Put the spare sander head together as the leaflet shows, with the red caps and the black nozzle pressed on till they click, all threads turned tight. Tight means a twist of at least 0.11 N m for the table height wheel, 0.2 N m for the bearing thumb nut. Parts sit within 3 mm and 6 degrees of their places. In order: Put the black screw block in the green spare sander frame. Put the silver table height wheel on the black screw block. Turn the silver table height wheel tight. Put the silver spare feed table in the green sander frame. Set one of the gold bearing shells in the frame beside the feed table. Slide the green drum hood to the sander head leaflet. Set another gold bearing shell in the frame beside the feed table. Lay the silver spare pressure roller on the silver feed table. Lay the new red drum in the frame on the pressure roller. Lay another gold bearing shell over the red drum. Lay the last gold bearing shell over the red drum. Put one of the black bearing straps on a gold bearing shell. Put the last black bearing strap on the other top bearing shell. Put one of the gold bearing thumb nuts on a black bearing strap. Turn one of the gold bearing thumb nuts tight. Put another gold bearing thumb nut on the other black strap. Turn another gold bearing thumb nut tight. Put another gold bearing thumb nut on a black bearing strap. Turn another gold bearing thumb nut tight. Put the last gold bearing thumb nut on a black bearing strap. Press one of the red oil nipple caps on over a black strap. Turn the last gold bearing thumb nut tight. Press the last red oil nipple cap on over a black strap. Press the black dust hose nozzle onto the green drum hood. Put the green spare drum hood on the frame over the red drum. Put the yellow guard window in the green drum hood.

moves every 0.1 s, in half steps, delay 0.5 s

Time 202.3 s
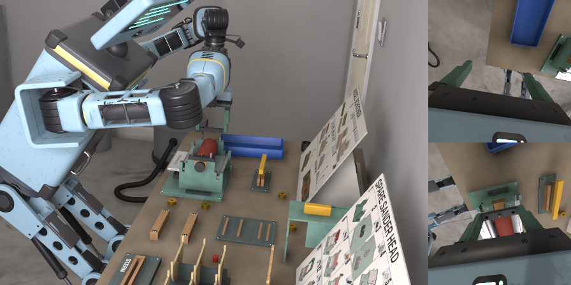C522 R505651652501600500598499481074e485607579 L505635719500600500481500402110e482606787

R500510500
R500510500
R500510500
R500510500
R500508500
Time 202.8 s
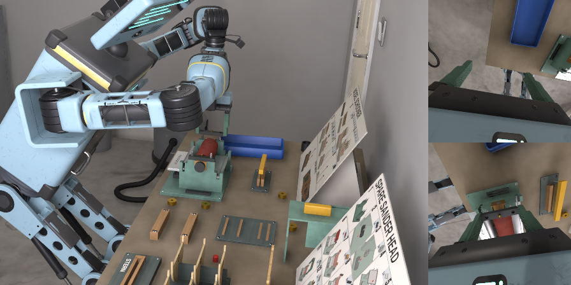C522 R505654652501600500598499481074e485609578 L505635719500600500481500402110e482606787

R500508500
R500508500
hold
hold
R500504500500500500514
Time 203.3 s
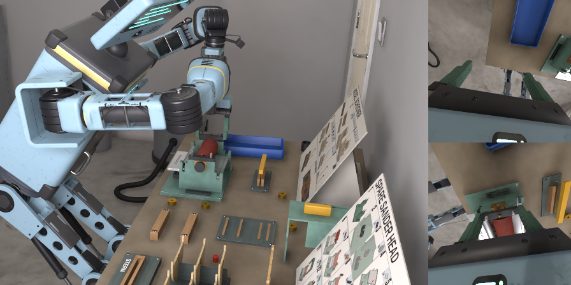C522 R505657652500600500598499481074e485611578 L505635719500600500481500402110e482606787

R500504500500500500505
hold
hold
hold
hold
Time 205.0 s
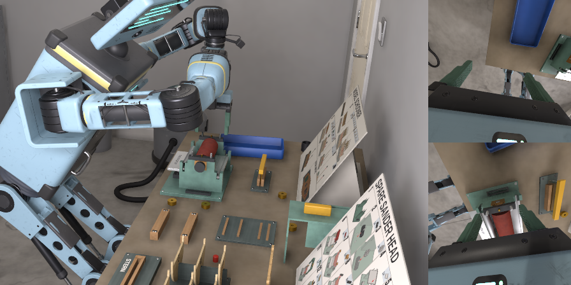C522 R505648650501600500598499482079e484606576 L505635719500600500481500402110e482606787

R495538382500492502500
R496552388500490500500
R497570400498490500492e437544430
R496584416498492500500e442544444
R498592440500492500492e455544461
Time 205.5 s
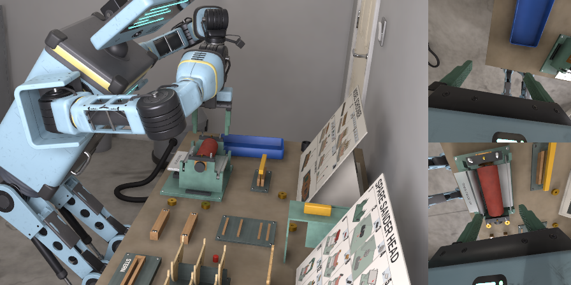C522 R504644620501600500600499490076e471607552 L505635719500600500481500402110e482606787

R499590462500492500500e468540474
R499574480500494500492
R499554492
R500528498500498500494
hold
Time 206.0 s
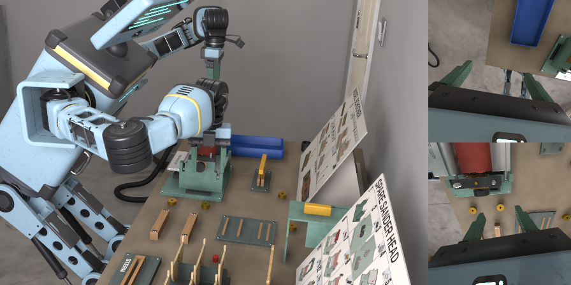C522 R503664595501600500600499499055e456620535 L505635719500600500481500402110e482606787

R500500500
hold
R500502500
R498512496
R495522492498502502500
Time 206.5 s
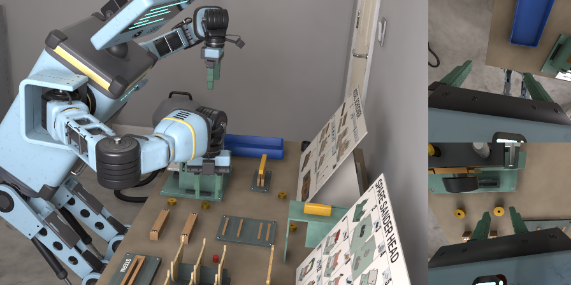C522 R503676592500600500600500502041e453625533 L505635719500600500481500402110e482606787

R496524494
R500520498
R500512500
hold
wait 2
R500500500500500500492
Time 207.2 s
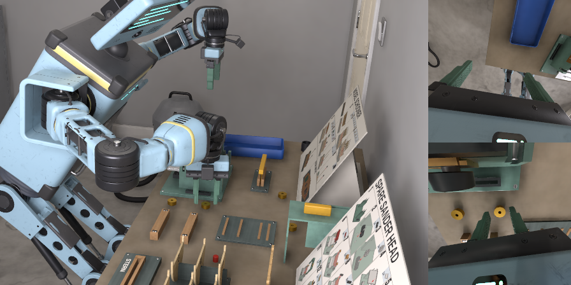C522 R502681591499600499600501501041e452627532 L505635719500600500481500402110e482606787

hold
R500500500500500500492
R500500500500500500492
hold
R500500500500500500492
hold
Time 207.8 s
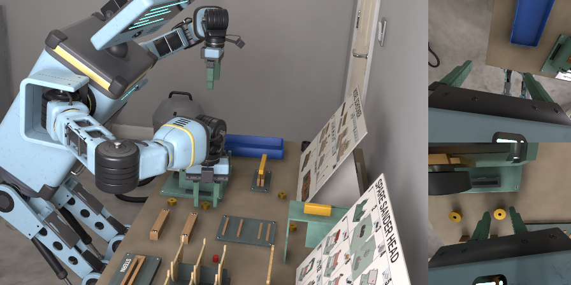C522 R502682591500600499600500501033e452628532 L505635719500600500481500402110e482606787

hold
hold
R500500500500500500492
hold
hold
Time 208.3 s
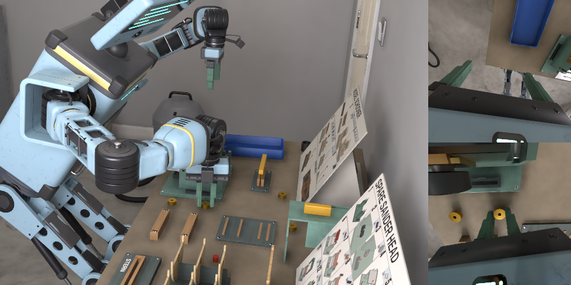C522 R502682591500600499600500501023e452628532 L505635719500600500481500402110e482606787

R500476502500492500500
R502452502500480500500
R503442508500460500500
R501446512500442500500e511470507
R501448516500436500500
R501450520500436500500
R504450524500434502500
R504450526500432502500
R504452526500434500500
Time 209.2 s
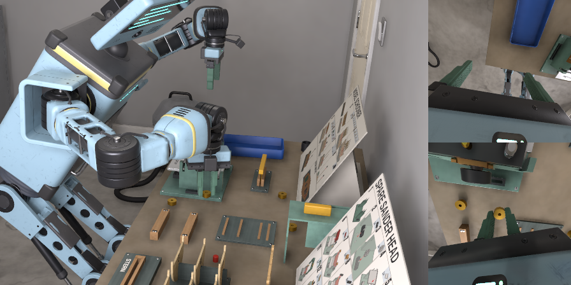C522 R502669593500600499594500535023e454623533 L505635719500600500481500402110e482606787

R502454528500434500500e519476517
R502456530500434500500e524472524
R504456532500434500500e522464522
R505458534500434500500e520460527
R505462536500434500500e522470528
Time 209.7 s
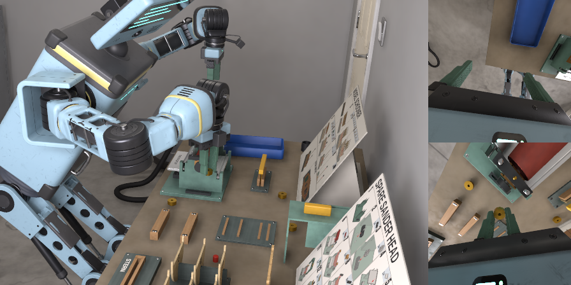C522 R503657599500600500560500580023e459617538 L505635719500600500481500402110e482606787

R503472538500438500500e522476528
R503484536500446500500e516470525
R504502524500458500500e509482515
R501516510500470500500
R500522502502484500500
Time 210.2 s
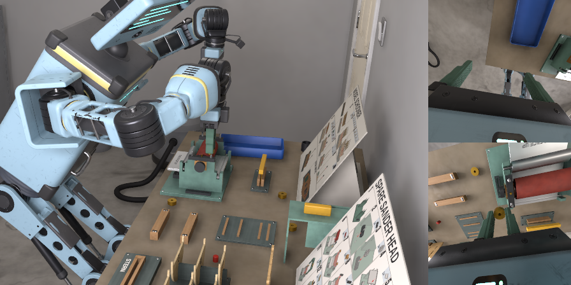C522 R504645608500600499501501600023e465609544 L505635719500600500481500402110e482606787

R500520500
R500512500
R500504500
hold
R500500500
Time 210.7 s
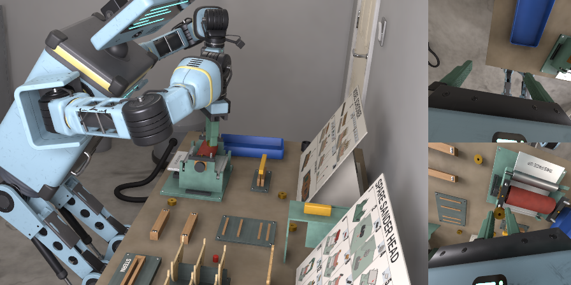C522 R504646613500600500467500594023e467607548 L505635719500600500481500402110e482606787

R500500500
R500504500
R502510500
R502512500
R502510500
R500510500500498498500
R500510500
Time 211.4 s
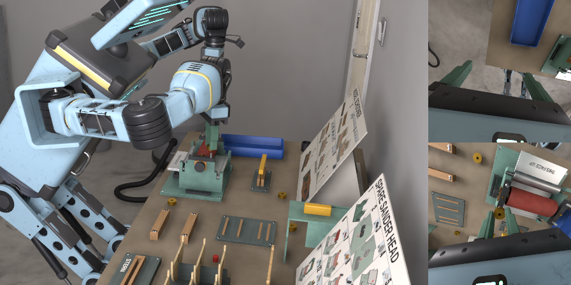C522 R504648613500600500467500594023e467608547 L505635719500600500481500402110e482606787

R500510500500500500500
R500510500
R500510500
hold
R500504500
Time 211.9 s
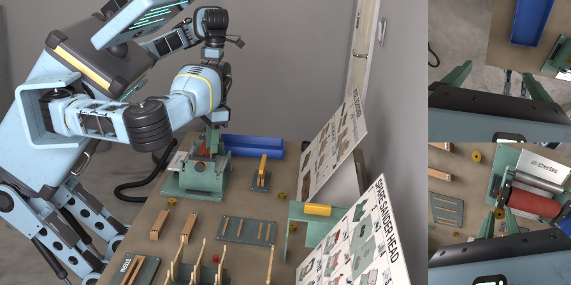C522 R505651613501600500466500594023e468609547 L505635719500600500481500402110e482606787

hold
hold
R500504500500548500500e496492496
R500504500500598500500
R500504500500616502500
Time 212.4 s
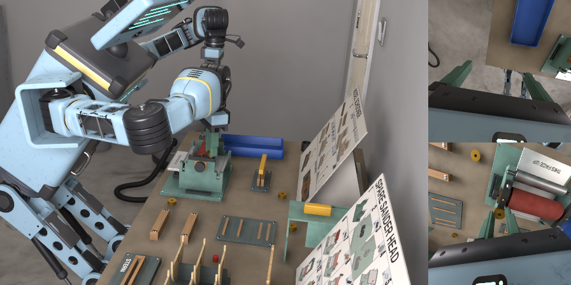C522 R505653613501600500466500594023e468610547 L505635719500600500481500402110e482606787

R500504500502616502500e496488498
R498504500502616500500
R498504500500618500500
R498504500500618502500e498486502
R498504500500616502500
R498504500500616502500e496484500
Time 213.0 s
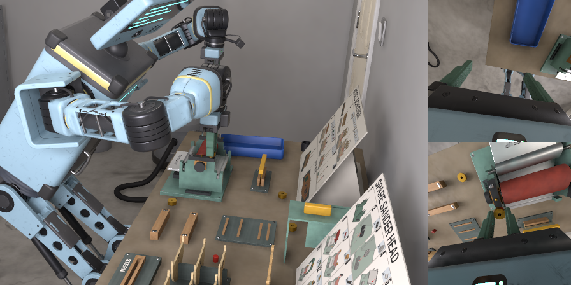C522 R505653613500600500543500590023e467608547 L505635719500600500481500402110e482606787

R498504500502616502500
R498504500502616502500
R498504500500616502500e496486500
R500504500500616502500
R500504500500616502500e496480504
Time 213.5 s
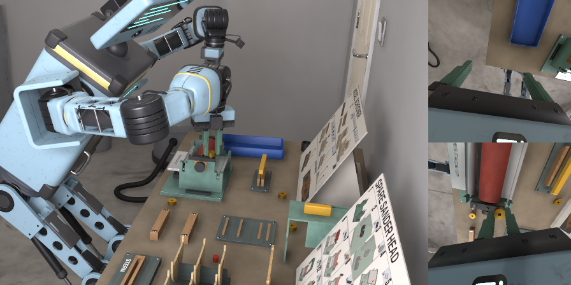C522 R505653613500600500600500503023e466604547 L505635719500600500481500402110e482606787

R500504500502618502500
R500504500502618500500
R500504500500616500500e494482500
R500504500500616502500
R500504500502616500500e494482502
